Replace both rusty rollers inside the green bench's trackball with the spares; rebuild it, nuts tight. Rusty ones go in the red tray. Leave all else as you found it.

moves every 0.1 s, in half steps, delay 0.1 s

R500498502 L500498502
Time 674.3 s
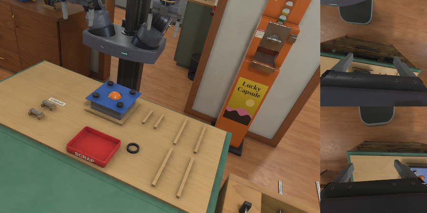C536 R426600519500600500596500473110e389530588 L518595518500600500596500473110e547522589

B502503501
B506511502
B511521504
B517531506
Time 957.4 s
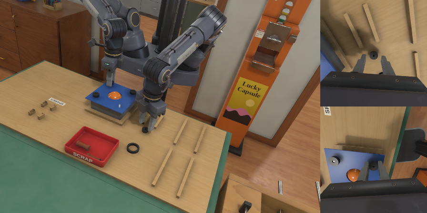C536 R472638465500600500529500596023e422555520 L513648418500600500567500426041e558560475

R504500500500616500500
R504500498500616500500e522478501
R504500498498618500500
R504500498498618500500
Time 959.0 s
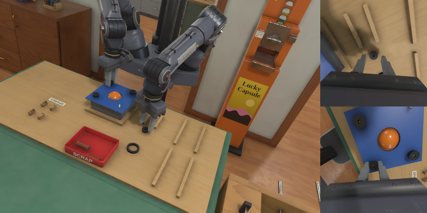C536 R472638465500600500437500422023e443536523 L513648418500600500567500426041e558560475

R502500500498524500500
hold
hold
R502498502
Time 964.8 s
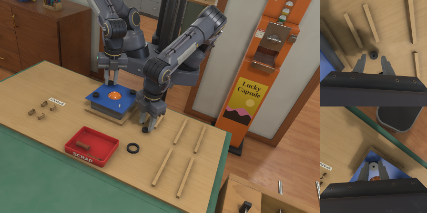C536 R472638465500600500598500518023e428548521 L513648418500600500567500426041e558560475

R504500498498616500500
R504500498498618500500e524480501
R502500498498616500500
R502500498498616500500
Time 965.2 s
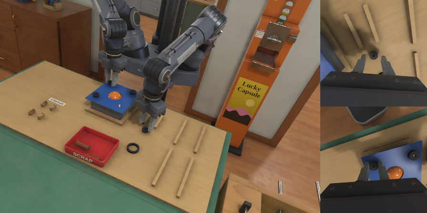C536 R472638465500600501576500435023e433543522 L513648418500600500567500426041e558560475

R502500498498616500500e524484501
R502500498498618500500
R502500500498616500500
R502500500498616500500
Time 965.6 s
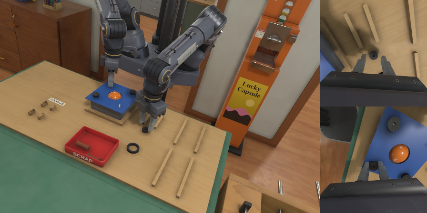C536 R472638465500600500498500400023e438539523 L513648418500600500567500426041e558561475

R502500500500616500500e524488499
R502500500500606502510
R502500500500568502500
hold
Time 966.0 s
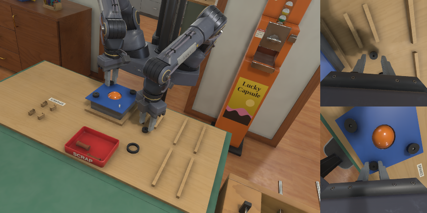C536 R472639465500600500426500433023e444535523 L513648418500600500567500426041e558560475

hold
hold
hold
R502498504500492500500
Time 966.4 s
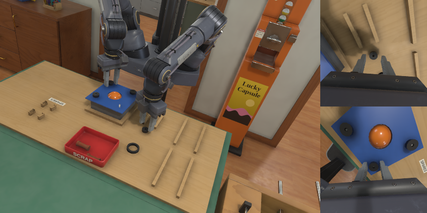C536 R472639465500600500423500436033e445535523 L513648418500600500567500426041e558560475

R502498502500450500500
R500498502500406500500e472516495
R498500502500390500500
R500500502500386500500
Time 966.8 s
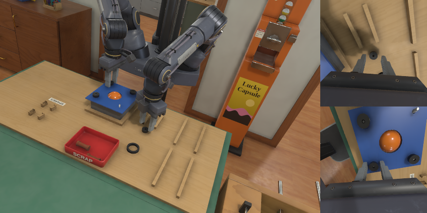C536 R472639465500600500461500408033e442536523 L513648418500600500567500426041e558560475

R502498502500382500500
R502498502500384500500e470522495
R500500502500382500500
R500500502500386500500
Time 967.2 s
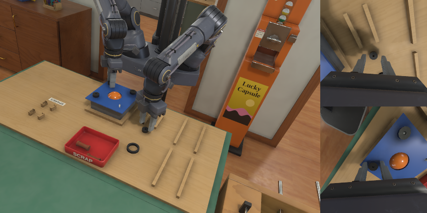C536 R472639465500600500547500412033e436540522 L513648418500600500567500426041e558560475

R502498502500386500500e474524493
R502498502500382500500
R500498500500384500500
R502498502500384500500e474528491
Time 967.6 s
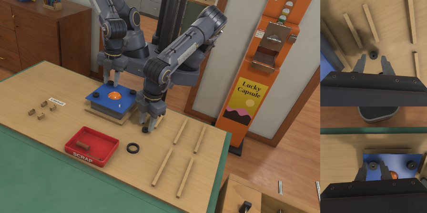C536 R472639465500600500598500481033e431545522 L513648418500600500567500426041e558560475

R502500502500386500500
R502500502500384500500
R500498502500382502500e478530491
R502498502500382502500
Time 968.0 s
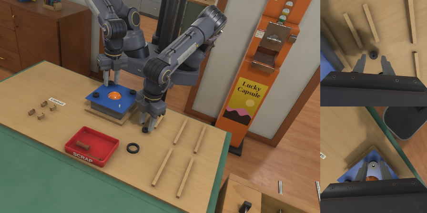C536 R472638465500600500577500563033e426550520 L513648418500600500567500426041e558560475

R502500502500384500500
R500500502500384500500e478532493
R502498502500382500500
R502498502500382500500
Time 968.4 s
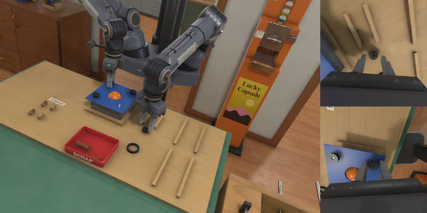C536 R472639465500600500500500600033e421556519 L513648418500600500567500426041e558560475

R502500502500384500500e482534491
R502500502500386500500
R500498500500386500500e484534491
R502498500498382500500
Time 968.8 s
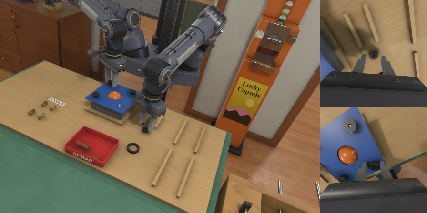C536 R472639465500600500422500563033e417563518 L513648418500600500567500426041e558560475

R502500502500384500500e488530493
R502498502500386500500
R500498502500382500500e490532492
R500498502500390500467
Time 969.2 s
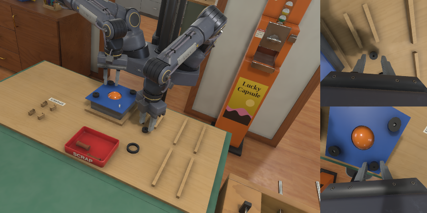C536 R472638465500600500402500480033e414569516 L513648418500600500567500426041e558560475

R502500502500432500500
R502498502500476500500
hold
hold
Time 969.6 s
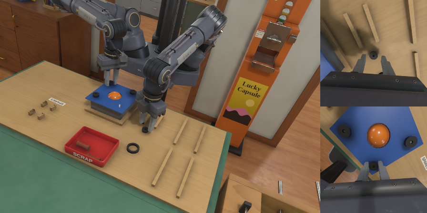C536 R472639465500600500419500441024e413573516 L513648418500600500567500426041e558560475

hold
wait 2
R502500502498550500500e502496500
R502500502498600500500
R502500502500614500500e510476502
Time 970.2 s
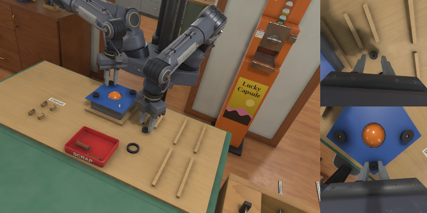C536 R472639465500600500406500465023e413572516 L513648418500600500567500426041e558560475

R502500502500614500500
R504500502500616500500e514474503
R504500502500618500500
R504500502500616500500e514476503
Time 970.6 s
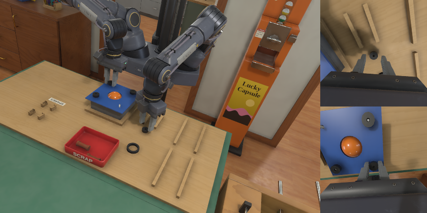C536 R472639465500600500413500549023e416566517 L513648418501600500567500426041e558560475

R504500502500618500500
R504500502500616498500
R504500500500618498500e516474503
R506500500500616500500
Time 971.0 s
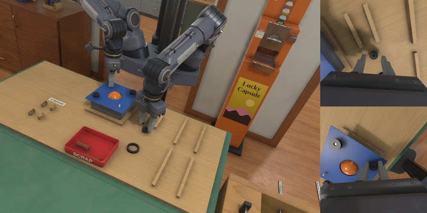C536 R472639465500600500483500599023e419559519 L513648418500600500567500426041e558560475

R506500500500618500500e520476501
R506500500498616500500
R504500498498616500500
R504500498498616500500e520478501
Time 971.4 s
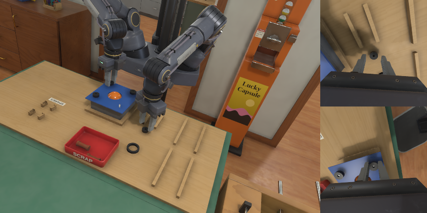C536 R472639465500600500567500575023e423553520 L512648418501600500567500426041e558561475

R504500498498616500500
R504500498498618500500
R504500498498618500500e524478501
R504500498498618500500
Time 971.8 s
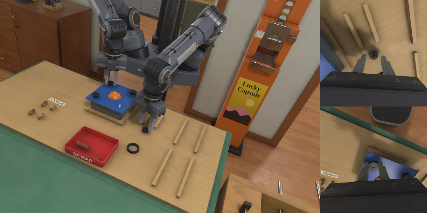C536 R472639465500600500600500496023e428547521 L513648418500600500567500426041e558560475

R504500498498616500500
R502500498498614500500e522484501
R502500500498616500500
R502500500498616500500
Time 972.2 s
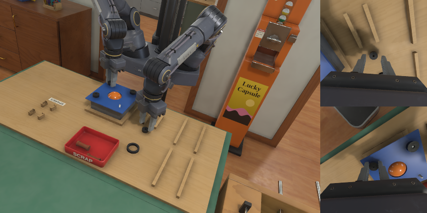C536 R472639465500600500560500420023e434542522 L513648418500600500567500426041e558561475

R502500500498618500500
R502500500500618500500e524486499
R502500500500618500500
R502500500498616500500
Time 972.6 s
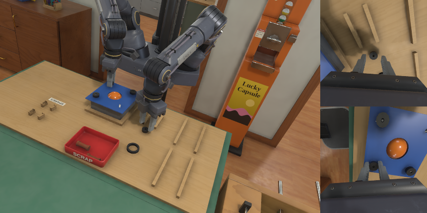C536 R472639465500600500475500403023e440538522 L513648418500600500567500426041e558560475

R502500502500608500510e524488499
R502500502500566500500
hold
hold
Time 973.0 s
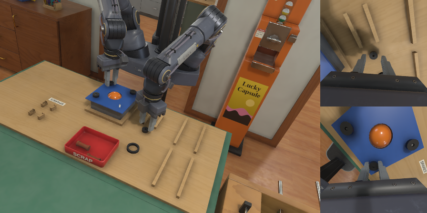C536 R472639465500600500423500437029e444535523 L513648418500600500567500426041e558560475

R500498502500492502500
R500498502500450502500
R502498502500406500500e474516495
R500500502500386500500
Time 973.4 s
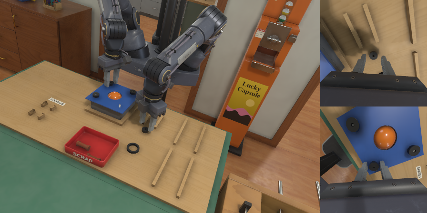C536 R472639465500600500442500418033e444536523 L513648418500600500567500426041e558560475

R500500502500386500500
R502498502500384500500
R502498502500384500500e470522495
R500498502500384500500
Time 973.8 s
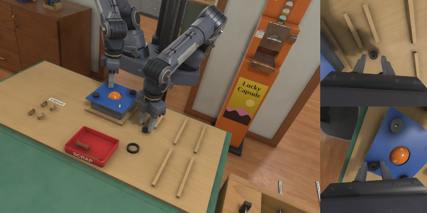C536 R472639465500600500526500403033e438539522 L513648418500600500567500426041e558560475

R500500502500384500500
R502500500500384500500e472526493
R502498500500384500500
R500498502500382500500
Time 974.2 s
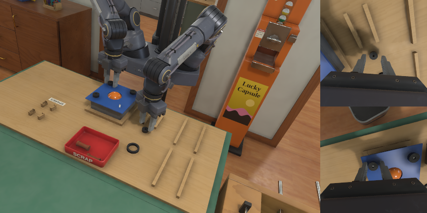C536 R472639465500600500591500460033e432544522 L513648418500600500567500426041e558560475

R502498502500386500500e476526493
R502498502500386502500
R500500502500384502500e476530491
R502500502500384500500
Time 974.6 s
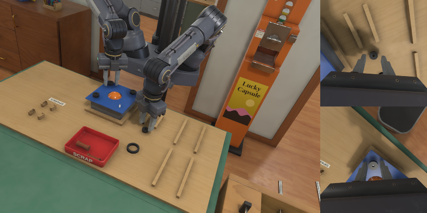C536 R472639465500600500589500545033e427549521 L513648418500600500567500426041e558560475

R502500502500384500500
R502498502500382500500e478532491
R500498502500386500500
R500500500500386500500
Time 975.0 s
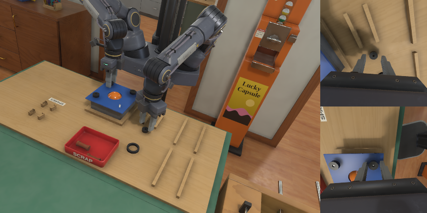C536 R472639465500600500521500598033e422555519 L513648418500600500567500426041e558560475

R502498502500384500500e482532491
R502498502500382502500
R502500502498380502500e484534491
R502500502500384500500
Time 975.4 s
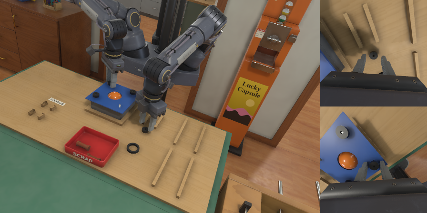C536 R472639465500600500438500579033e418562518 L513648418500600500567500426041e558560475

R502498502500382500500e486534491
R500498502500384500500
R500500502500384500500e488532493
R502498502500384500500
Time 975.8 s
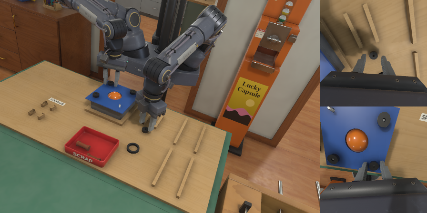C536 R472639465500600500400500502033e415568517 L513648418500600500567500426041e558560475

R502498502500390500467e492530492
R502498502500432500500
hold
hold
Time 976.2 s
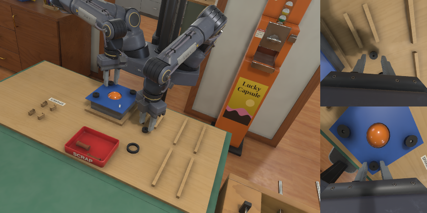C536 R472639465500600500419500442033e413574515 L513648418500600500567500426041e558560475

R502500502500500500500
hold
hold
hold
R502500502500550500500
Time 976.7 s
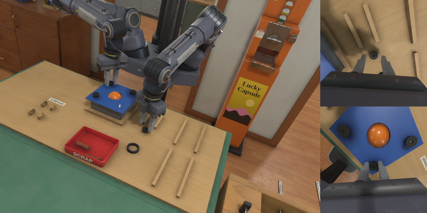C536 R472639465500600500419500442024e413574515 L513648418500600500567500426041e558560475

R502500502500598500500e508480502
R502500502500616500500
R504500502500618500500e512474503
R504500502500618500500
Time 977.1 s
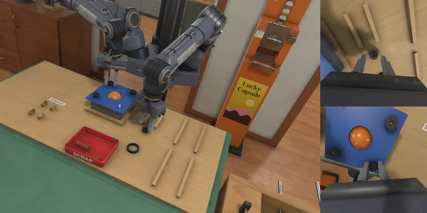C536 R472639465500600500400500507024e414569516 L513648418500600500567500426041e558560475

R504500502500616500500e512474503
R504500502500618500500
R504500502500616500500e516474503
R504500502500616500500
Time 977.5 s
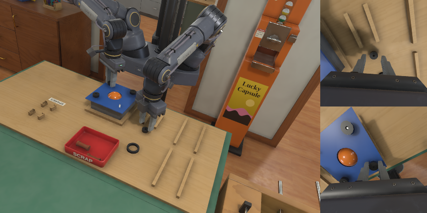C536 R472639465500600500443500582024e417563518 L512648418500600500567500426041e558560475

R504500500500616500500e518476501
R504500500500618500500
R504500500500618500500e518474503
R504500500498616500500
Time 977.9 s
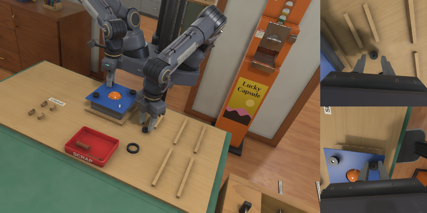C536 R472639465500600500527500596024e421556519 L513648418500600500567500426041e558560475

R504500500498618500500e520476503
R504500500500614500500
R504500500500614500500
R504500500498618500500e522478501
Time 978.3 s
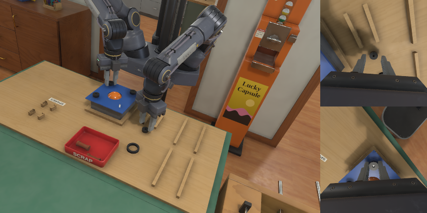C536 R472639465500600500592500540023e425551520 L513648418500600500567500426041e558560475

R504500500498618500500
R504500500500616500500
R504500500500614500500
R504500500500616500500e524482501
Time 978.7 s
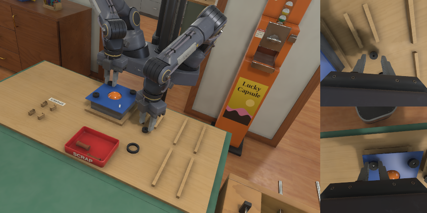C536 R472639465500600500588500453023e431545521 L513648418500600500567500426041e558560475

R504500500500616500500
R504500500500618500500
R504500500500616500500e524484499
R504500500500618500500
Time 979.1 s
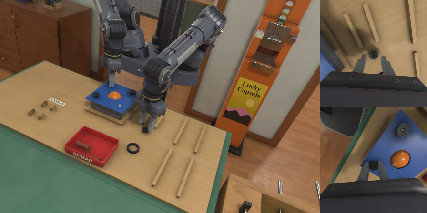C536 R472639465500600500519500402023e437540522 L513648418500600500567500426041e558560475

R504500500498616500500
R504500500498614500500e524488499
R504500500500606500510
R504500500500568500500
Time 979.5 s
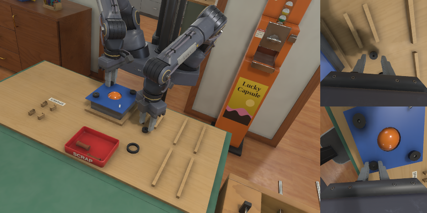C536 R472639465500600500437500422023e442536523 L513648418500600500567500426041e558560475

hold
hold
R500498502498492500500
R500498504498456500500
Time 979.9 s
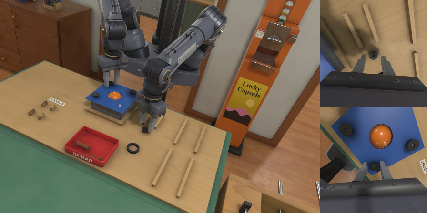C536 R473639465500600500423500436033e444536523 L513648418500600500567500426041e558560475

R500498502500418500500
R500498502500400502500e474520493
R502500502500396502500
R502500502500396500500
